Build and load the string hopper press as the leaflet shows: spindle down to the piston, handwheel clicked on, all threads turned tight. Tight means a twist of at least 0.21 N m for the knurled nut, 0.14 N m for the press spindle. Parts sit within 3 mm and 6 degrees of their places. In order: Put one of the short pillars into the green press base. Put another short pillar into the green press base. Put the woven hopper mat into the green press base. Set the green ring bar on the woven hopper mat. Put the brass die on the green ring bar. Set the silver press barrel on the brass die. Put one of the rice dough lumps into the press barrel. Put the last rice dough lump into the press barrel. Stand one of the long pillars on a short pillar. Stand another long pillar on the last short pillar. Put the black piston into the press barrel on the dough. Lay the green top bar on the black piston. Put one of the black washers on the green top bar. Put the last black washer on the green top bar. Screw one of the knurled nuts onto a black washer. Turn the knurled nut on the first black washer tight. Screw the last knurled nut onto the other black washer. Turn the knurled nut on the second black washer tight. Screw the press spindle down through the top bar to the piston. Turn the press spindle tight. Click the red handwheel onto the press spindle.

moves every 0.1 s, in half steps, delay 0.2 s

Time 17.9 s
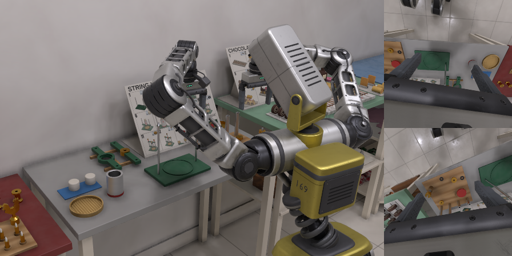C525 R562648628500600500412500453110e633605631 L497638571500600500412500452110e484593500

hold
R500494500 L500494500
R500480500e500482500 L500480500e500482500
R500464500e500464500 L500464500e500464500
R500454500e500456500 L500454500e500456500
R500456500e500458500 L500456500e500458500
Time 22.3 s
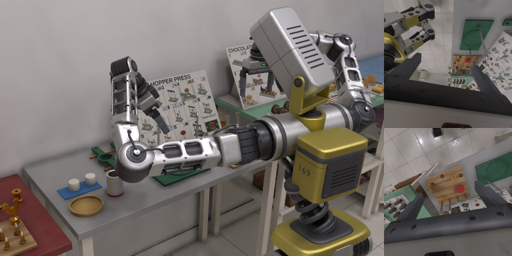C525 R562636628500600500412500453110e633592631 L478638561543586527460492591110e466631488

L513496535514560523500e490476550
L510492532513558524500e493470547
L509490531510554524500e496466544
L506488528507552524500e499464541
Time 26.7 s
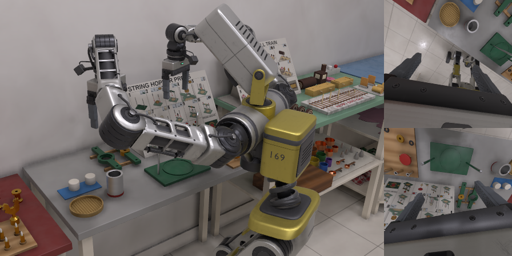C525 R486637624500600500447500415110e547592662 L440628543501600500552500585110e460604480

B503500470
R499500504 L499500504 B508500454
R499502504 B512499442
B514499435
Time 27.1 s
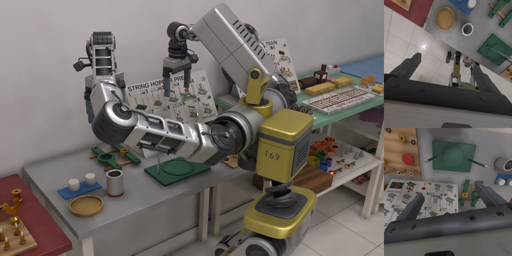C525 R490636629500600500442500418110e551592663 L439628550500600500557500582110e456604485

L501500502500502500500 B514499434
B513500438
B511500447
B508500461
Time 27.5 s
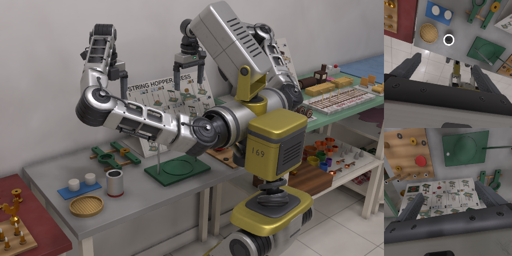C525 R502636645500600500428500431110e568592666 L436628578500600500573500569110e440604509

B504499478
L500500497
R499498498 L499500496
L498500497500498500500
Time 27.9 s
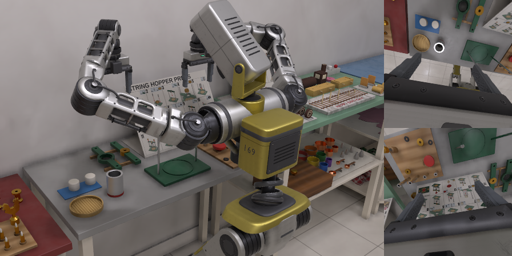C525 R509636652500600500421500439110e578592667 L437628592500600500579500561110e433604527

hold
hold
hold
hold
R502514499495520503460 L491522491500482503460e502502482
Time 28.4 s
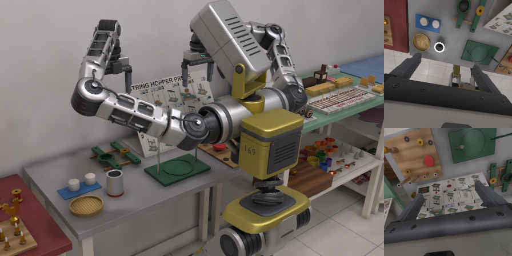C525 R508636652500600500421500438110e578592667 L437628591500600500579500562110e433604526

R503528498489544508460 L482546481499464506460e503510466
R503540498481562511460 L472568471499448508460e498526460
R504548499478572513472 L467580467500438510466e497536458
R503552500479576515500 L464586464500432510500
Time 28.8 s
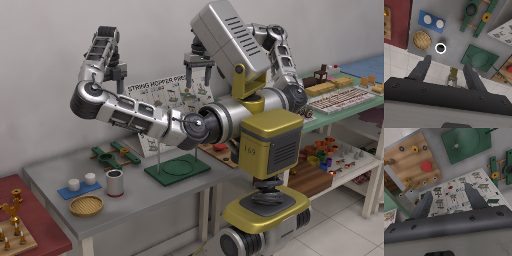C525 R509640651495600495410494457059e581593668 L434635588497600499566502575056e433605523

R503552500479578515500 L464586464498432511500
R503548500478580513500e550520508 L464588464498432511500
R504548502478578513500e550516504 L466588463497432510500
R504548502479578515500e548516502 L465586461500432510500
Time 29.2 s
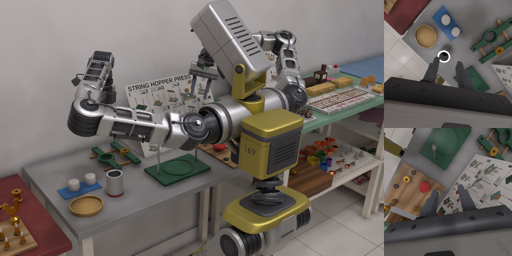C525 R509651651479597486403481515042e591599671 L426654581491599495521507597036e433614514

R502550503479580515500e544516500 L465586461498430511500
R503550505476580515500e538514498 L468586462498430511500
R505548507476578515500 L466586463498432511500
R505546507479576515500 L467584464498434511500
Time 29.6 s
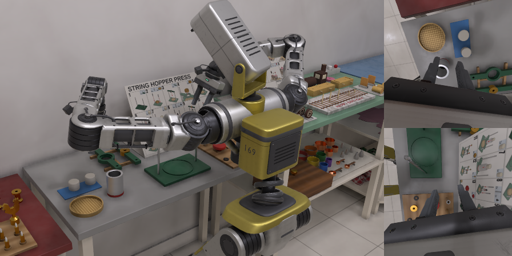C525 R510662652460591489431479569042e601602672 L419673572488599488469508595036e433622508

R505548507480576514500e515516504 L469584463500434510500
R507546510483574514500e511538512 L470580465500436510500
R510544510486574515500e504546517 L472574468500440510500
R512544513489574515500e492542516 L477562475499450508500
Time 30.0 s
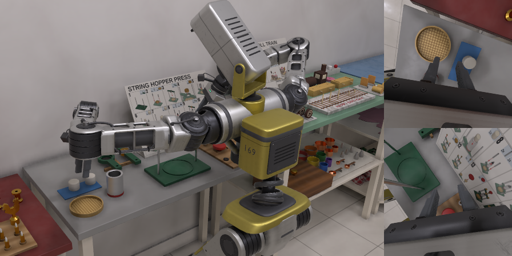C525 R511673653448585502482487597042e606605672 L412691564488597481427504568036e434627505

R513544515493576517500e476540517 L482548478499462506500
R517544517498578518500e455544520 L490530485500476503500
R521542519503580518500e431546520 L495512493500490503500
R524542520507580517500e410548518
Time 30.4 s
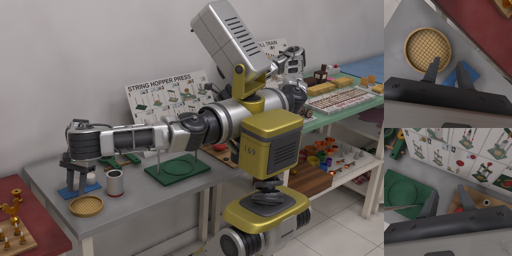C525 R514683656445579526537495593042e605615675 L407704559491597476408501539036e433629506

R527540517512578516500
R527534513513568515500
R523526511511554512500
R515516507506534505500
